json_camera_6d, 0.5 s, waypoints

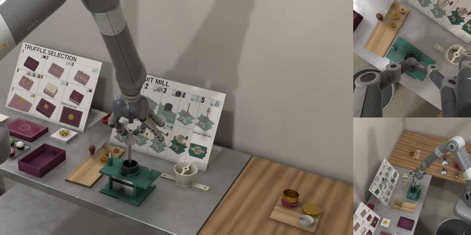R -152 43 1683, -7 62 78, 99 -1 10, 15, tips 0 -21 175, 30 103 173, 0 18 178, -30 100 175. Base. Camera 1084, 6 -88 -47
{"arm": {"position": [-0.152, 0.043, 1.683], "rotation": [-0.073, -0.781, 0.620, 0.995, -0.011, 0.103], "gripper": 0.015, "thumb": [0.000, -0.021, 0.175], "index": [0.030, 0.103, 0.173], "middle": [0.000, 0.018, 0.178], "ring": [-0.030, 0.100, 0.175]}, "base": [0.000, 0.000, 0.000]}

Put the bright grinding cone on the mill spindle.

{"arm": {"position": [-0.156, 0.092, 1.718], "rotation": [-0.079, -0.783, 0.617, 0.995, -0.020, 0.101], "gripper": 0.001, "thumb": [0.000, -0.010, 0.171], "index": [0.030, 0.107, 0.170], "middle": [0.000, 0.001, 0.171], "ring": [-0.030, 0.099, 0.175]}, "base": [0.000, 0.000, 0.000]}
